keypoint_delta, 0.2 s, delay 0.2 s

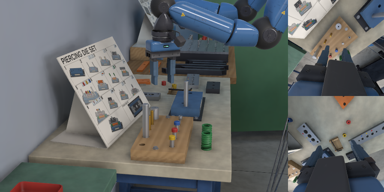R 89 357 1826, 0 100 0, 51 0 86, 94. L 56 333 1310, 0 100 1, 93 0 36, 44. Base. Camera 513, 0 28 96, 100 1 0

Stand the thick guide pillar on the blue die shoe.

R500500500500500500500499500 L458503418491500514507500485 B500500500
